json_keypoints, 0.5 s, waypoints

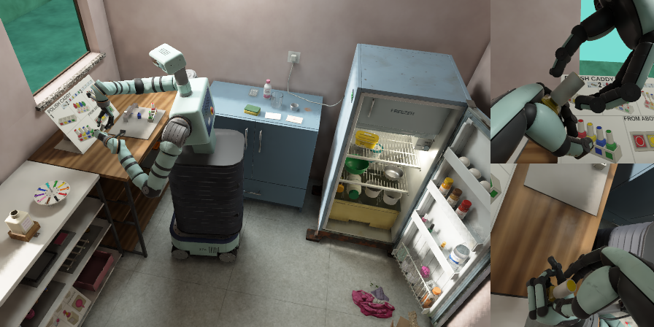R 510 45 984, 34 58 -74, -54 -52 -66, 31, tips 12 17 104, 20 61 106, 6 61 105. L 545 28 929, 39 -81 -45, -86 -13 -50, 0, tips 13 -14 104, 15 -21 79, 4 -29 58. Base. Camera -283 1532 2125, 2 -74 -67, -100 -6 3
{"right": {"points": [469.8, -24.8, 1072.4, 524.4, 58.4, 1000.6, 496.5, 31.8, 966.8], "thumb": [12.5, 16.9, 104.5], "index": [20.3, 60.7, 105.7], "middle": [5.8, 61.0, 105.4]}, "left": {"points": [499.0, 125.1, 982.7, 536.9, 27.1, 923.9, 554.0, 29.7, 933.9], "thumb": [12.8, -14.0, 104.1], "index": [14.8, -21.5, 78.9], "middle": [4.2, -29.4, 57.7]}, "base": [0.0, 0.0, 0.000]}

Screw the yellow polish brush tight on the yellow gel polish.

{"right": {"points": [469.3, -24.5, 1073.4, 501.0, 65.6, 996.4, 520.0, 24.4, 972.9], "thumb": [12.6, 17.0, 104.5], "index": [20.3, 60.6, 105.7], "middle": [5.9, 60.9, 105.4]}, "left": {"points": [499.1, 124.8, 982.8, 537.0, 26.9, 923.9, 554.1, 29.5, 933.9], "thumb": [13.0, -14.2, 104.6], "middle": [4.6, -31.7, 52.1]}}
